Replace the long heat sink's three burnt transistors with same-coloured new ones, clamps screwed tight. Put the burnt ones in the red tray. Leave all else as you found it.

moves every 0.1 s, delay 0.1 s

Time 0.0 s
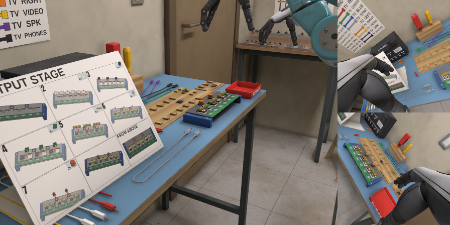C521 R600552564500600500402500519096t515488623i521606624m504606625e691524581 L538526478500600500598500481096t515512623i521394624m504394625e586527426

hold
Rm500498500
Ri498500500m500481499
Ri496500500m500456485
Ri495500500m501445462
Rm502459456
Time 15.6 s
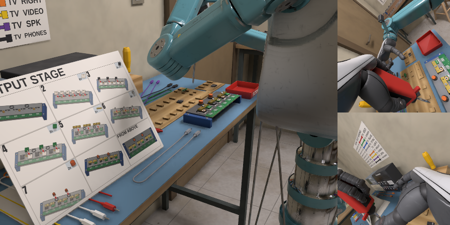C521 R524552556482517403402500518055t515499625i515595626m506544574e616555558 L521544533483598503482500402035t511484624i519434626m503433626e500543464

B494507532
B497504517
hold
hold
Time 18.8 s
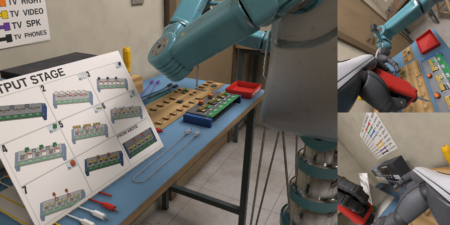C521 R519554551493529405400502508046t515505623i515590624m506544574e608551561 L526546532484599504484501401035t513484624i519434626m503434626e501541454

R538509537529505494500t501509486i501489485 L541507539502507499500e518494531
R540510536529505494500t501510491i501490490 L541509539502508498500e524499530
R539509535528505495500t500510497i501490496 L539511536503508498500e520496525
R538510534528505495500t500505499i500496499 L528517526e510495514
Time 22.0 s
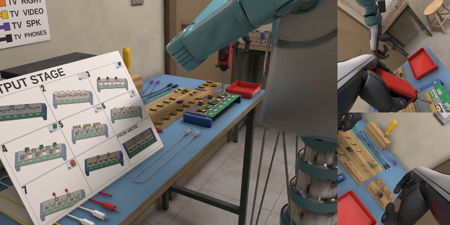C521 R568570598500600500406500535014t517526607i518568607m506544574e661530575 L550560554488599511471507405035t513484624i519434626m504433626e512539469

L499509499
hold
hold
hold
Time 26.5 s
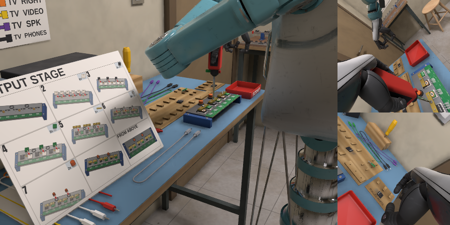C521 R568570598500600500406500535014t517526607i518568607m506544574e661530575 L539559537487599511470507405035t512484624i519434626m505433626e499539453

L499510499
hold
hold
hold
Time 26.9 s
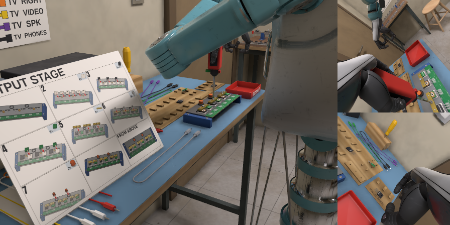C521 R568570598500600500406500535014t517526607i518568607m506544574e661530575 L539560537487598512470507405035t511484624i519434626m505433626e499539453

hold
hold
L499509499
hold
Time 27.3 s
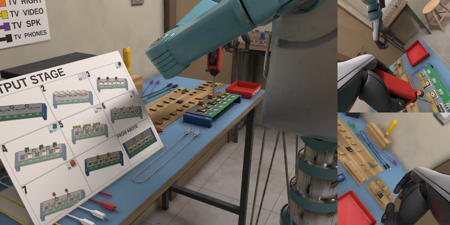C521 R568570598500600500406500535014t517526607i518568607m506544574e661530575 L539559537487598512470508405035t509484623i519435626m505433626e499539453

Lt509460488
hold
Lt510460488i500528488
hold
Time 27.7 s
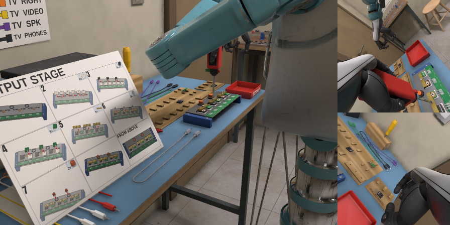C521 R568570598500600500406500535014t517526607i518568607m506544574e661530575 L539559537487598512470508405035t509484623i520435625m505433626e499539453

hold
L499510498
hold
hold
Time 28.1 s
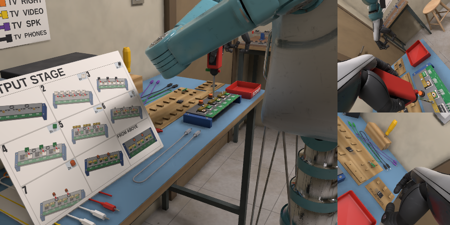C521 R568570598500600500406500535014t517526607i518568607m506544574e661530575 L539559538486598513470508405035t508484623i525436625m506432626e499539453

hold
hold
hold
hold
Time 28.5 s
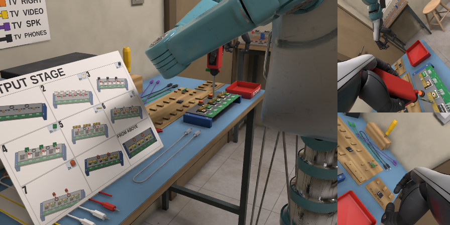C521 R568570598500600500406500535014t517526607i518568607m506544574e661530575 L539559538487598513470508405035t509484623i526436625m506432626e499539453

L499509498
hold
hold
L500509498
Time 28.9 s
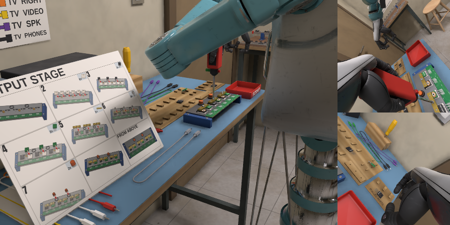C521 R568570598500600500406500535014t517526607i518568607m506544574e661530575 L539559538487598513470508405035t509484623i526436625m506432626e499539453

L500505498
L500501498
L500496498
L500491498
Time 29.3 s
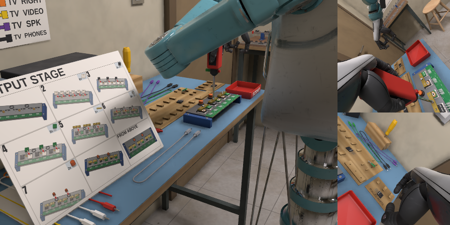C521 R568570598500600500406500535014t517526607i518568607m506544574e661530575 L539559537487598512471508405035t509484624i526436626m506432626e499539453

L500486499
L499484499
L495490491
L489497480
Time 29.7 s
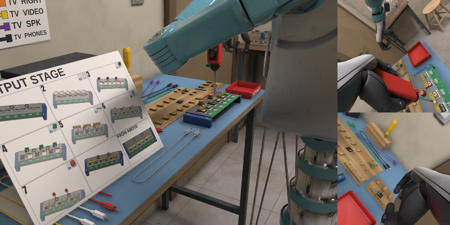C521 R568570598500600500406500535014t517526607i518568607m506544574e661530575 L539554537487599511471507405035t510484624i526436625m506433626e498536455

L482501469
L478502464
L481505470t507459487
L488507480
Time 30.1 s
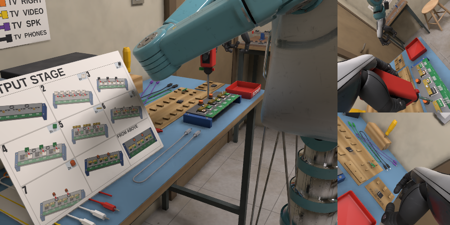C521 R568570598500600500406500535014t517526607i518568607m506544574e661530575 L531554524487599511471507405035t510484624i526436625m506433626e493537443

L494505490
hold
hold
hold
hold
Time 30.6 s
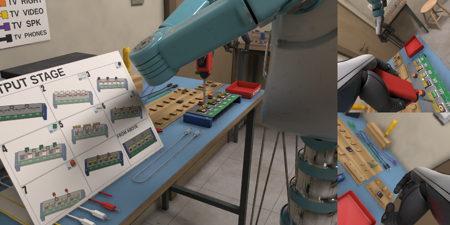C521 R568570598500600500406500535014t517526607i518568607m506544574e661530575 L528556520487599511471507405035t510484624i526436625m506433626e492538435

L501503500501500501500
L501507500503500502500
L501508500503500502500
L501506500
L501503500
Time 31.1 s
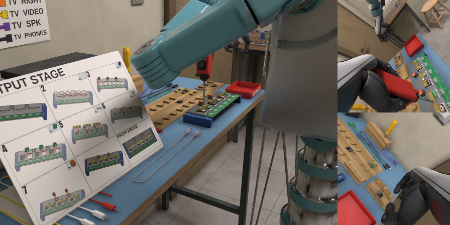C521 R568570598500600500406500535014t517526607i518568607m506544574e661530575 L528559520485598514471509405035t509484624i526436625m506433626e492539434

L500502500
L500503500
L500504500
L500505499
L500506499
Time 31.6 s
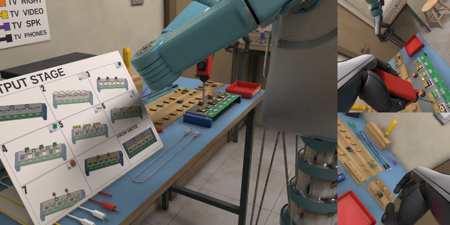C521 R568570598500600500406500535014t517526607i518568607m506544574e661530575 L529559520485598514470509405035t509484623i526437625m506433626e493540433

L499508499
L499509500
hold
hold
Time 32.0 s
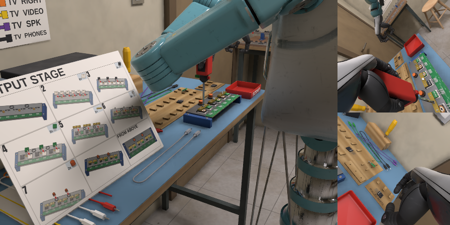C521 R568570598500600500406500535014t517526607i518568607m506544574e661530575 L529560521485598515470510405034t506484623i526437625m506432626e493540433

hold
hold
hold
hold
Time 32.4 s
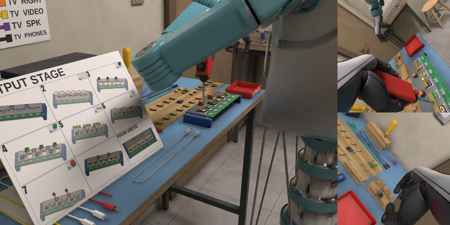C521 R568570598500600500406500535014t517526607i518568607m506544574e661530575 L529560521485598515470510405034t506484623i526438625m506433626e493540433

hold
hold
hold
hold
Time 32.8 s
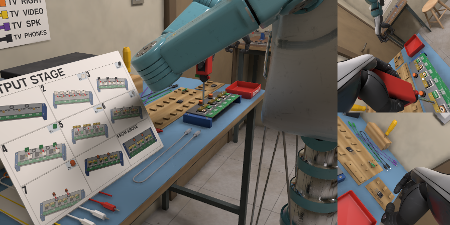C521 R568570598500600500406500535014t517526607i518568607m506544574e661530575 L529560521485598515470510405034t506484623i526438625m506433626e493540433

hold
hold
hold
hold
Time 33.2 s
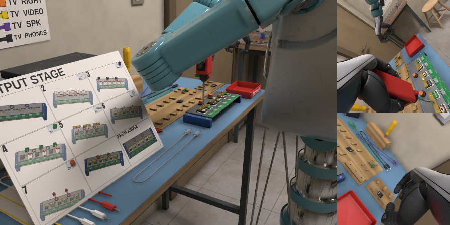C521 R569570598500600500406500535014t517526607i518568607m506544574e661530575 L529560521485598515470510405034t506484623i526438625m506433626e493540433

L499510498
hold
L499510499
L499510499
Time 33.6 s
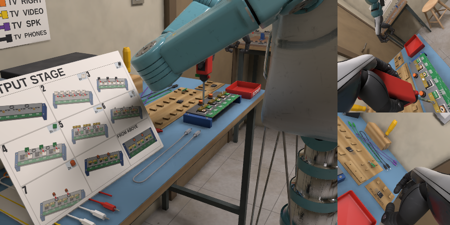C521 R569570598500600500406500535014t517526607i518568607m506544574e661530575 L529559521485598515470510405034t506484623i526438625m506433626e493540433

hold
hold
hold
hold
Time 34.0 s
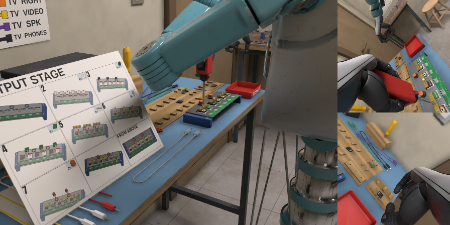C521 R569570598500600500406500535014t517526607i518568607m506544574e661530575 L529559521485598515470510405034t506484623i526438625m506433626e493540433

L499509499
L499505499
L499501499
L499496499
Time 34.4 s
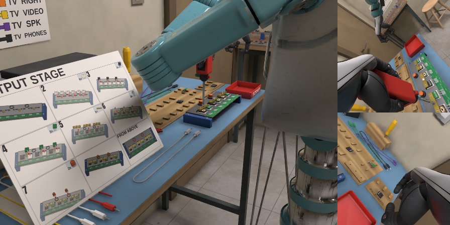C521 R568570598500600500406500535014t517526607i518568607m506544574e661530575 L529559521485598515470510405034t506484623i526438625m506433626e493540434

L500490499
L500485500
R500501498t500502500i500498500 L500484499
R495506489501502500500t500503499i500498499m500500499 L496483493499501500500
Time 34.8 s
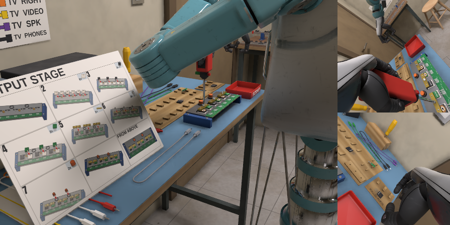C521 R568570598500600500406500535014t517526607i518568607m506544574e661530575 L529556520485598514470509405035t507485623i526438625m506433626e492538435

R490511478501503501500t500501500i500499500m500500501 L492483484499502500500e489486487
R486516466500504501500t500503499i500498499m500500499 L484488470499503501500
R483519458500505501500t500499500i500500501m500500501 L479494459498504501500
R481521454501506501500t500502499i500498499m500500499 L477497454498504500500
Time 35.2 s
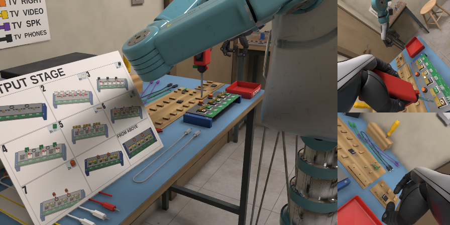C521 R565574590499600500408499538011t517529606i518566607m506543574e659535573 L525550514485598513468508406035t507485623i526438625m506433626e488533429

R481522453501506502500t500499501i500500501m500500501 L476498453498504500500
R481521454501506502500 L476498454498505500500
R481522454501505501500 L476498454498505500500t508459487m498517493
R481523456501505501500t500499500 L476497454498505500500
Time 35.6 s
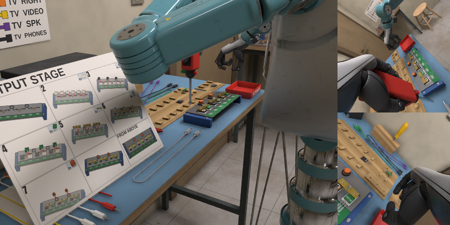C521 R556583571497600501412497546011t517529606i518566608m506543574e651549566 L515549494485598512462506408035t508485623i526438625m506433626e486527404

R483525459501506501500 L476497453498504501500
R489525472 L476498453498504501500
R495523485 L476498454497504500500
R499516495 L476497455497505500500
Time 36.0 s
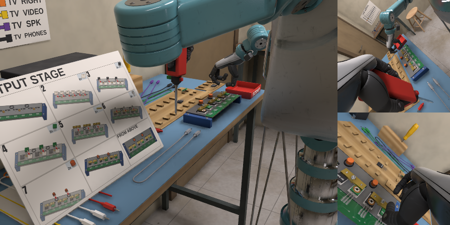C521 R549593555496600503415495553012t517528606i518566608m506543575e643560555 L504548474485598511456503410034t506485623i525438625m505433626e493511378

L477497457498505501500
L481498464499503501500
L487498474499502500500
L493499486
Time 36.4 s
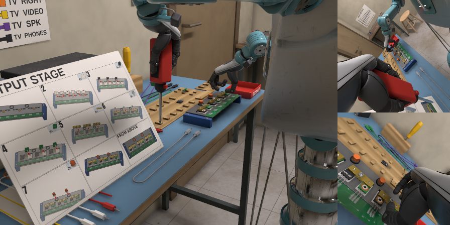C521 R549597553496600503415495553012t517528606i518566608m506543575e643562553 L495547457485598510450501413034t506485623i525438625m505433626e505491364

L498499495499501500500
hold
hold
hold
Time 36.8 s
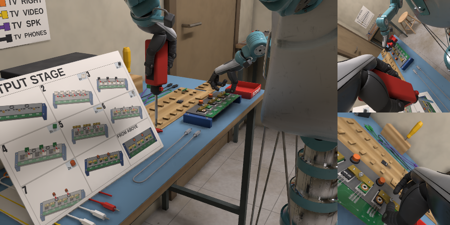C521 R549597553496600503415495553012t517528606i518566608m506543575e643562553 L493547453485598509449500414034t506485623i525438625m505433626e507488363

R500505500 Lt508459488m500517493
R500510501500500501500
R500511500
R501509500
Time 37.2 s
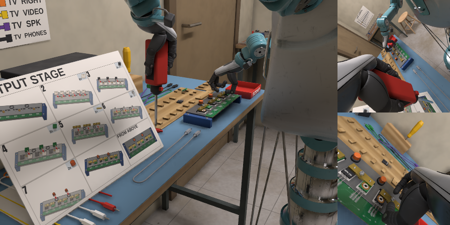C521 R549599554496600503415495553012t517528606i518566608m506543575e643562553 L493547453485598509449500414034t505485623i525438625m505433626e507488363

hold
hold
hold
Rt500505500i500495500
hold
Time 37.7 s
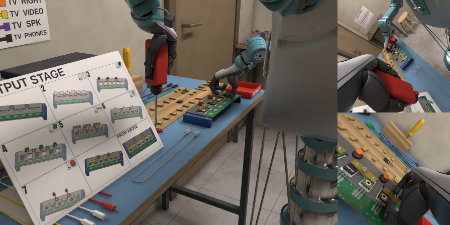C521 R549601554495600503415494553012t517528606i518566608m506543575e644562552 L493547453485599509449500414034t505485623i525438625m505433626e507488363

Ri500495500
Ri501495500
Ri501495500
Ri500499500
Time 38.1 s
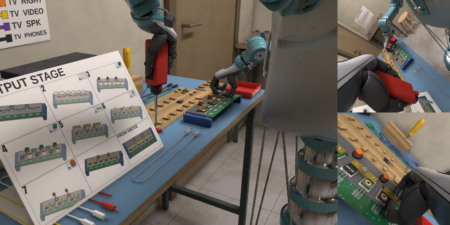C521 R549601554495600503415494553004t517533606i518560608m506543575e644562552 L493547453485599509449500414034t505485623i525438625m505433626e507488363

Rt500499499i500498498m500500499
Rt501502498i501496497m500500497
Rt501504498i501495497
R500500500m500500497
R500498500t500504499i501494498m500500497
R500495500m500500497
